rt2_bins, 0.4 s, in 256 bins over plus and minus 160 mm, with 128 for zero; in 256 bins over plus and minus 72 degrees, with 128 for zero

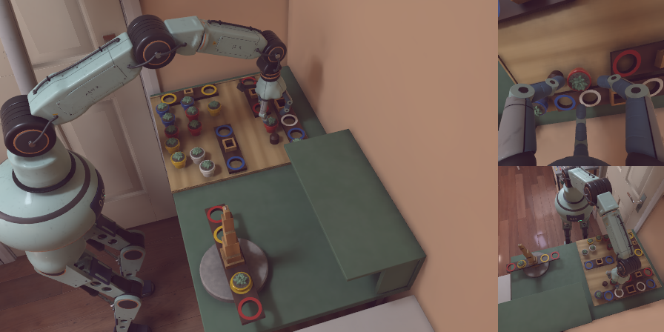R 622 208 84, 0 0 -100, 53 85 1, 57, tips 0 -36 146, 32 18 147, -31 18 146. Base. Camera 473 -900 1130, 4 65 -76, 99 -11 -4

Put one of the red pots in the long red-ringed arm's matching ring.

0 128 125 104 128 128 128 169 128 130 127 125 127 127 132 127 127 128 128 128
